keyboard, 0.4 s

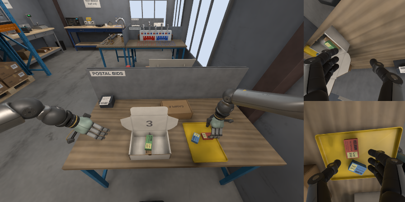R 401 646 418, 0 100 -1, 1 -1 -100, 69, tips 0 -44 145, 23 43 147, 0 43 146, -23 42 147. L -291 528 348, 41 86 29, -77 16 62, 79, tips 0 49 145, 23 -48 146, 0 -48 146, -23 -48 147. Base. Camera 745, 0 66 75, 100 0 0

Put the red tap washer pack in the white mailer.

R> d6 f45 w6 q3 x5 thumb 0 2 0 index 0 -2 0 middle 0 -3 0 ring 0 -1 0
